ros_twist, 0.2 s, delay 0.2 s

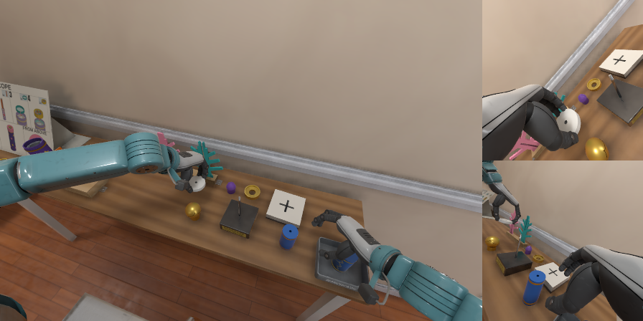R 412 -95 908, 12 50 -86, 89 32 31, 54, tips 15 12 124, 21 81 125, 4 81 125. L 459 272 937, 0 0 -100, -98 18 0, 43, tips 16 -18 124, 22 -77 125, 4 -77 125. Base. Camera 127 25 1423, 67 22 -71, 31 -95 0

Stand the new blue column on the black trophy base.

right_twist: {linear: {x: 0.027, y: 0.107, z: 0.004}, angular: {x: -0.92, y: -0.11, z: 1.15}}
right_gripper: {position: 0.058}
right_thumb: {thumb_x: -0.001, thumb_y: -0.009, thumb_z: 0.000}
right_index: {index_x: 0.000, index_y: 0.000, index_z: 0.000}
right_middle: {middle_x: 0.000, middle_y: 0.000, middle_z: 0.000}
left_twist: {linear: {x: 0.000, y: 0.000, z: 0.000}, angular: {x: 0.00, y: 0.00, z: 0.00}}
left_gripper: {position: 0.029}
left_thumb: {thumb_x: 0.000, thumb_y: 0.000, thumb_z: 0.000}
left_index: {index_x: 0.000, index_y: 0.000, index_z: 0.000}
left_middle: {middle_x: 0.000, middle_y: 0.000, middle_z: 0.000}
cmd_vel: {linear: {x: 0.000, y: 0.000}, angular: {z: 0.00}}
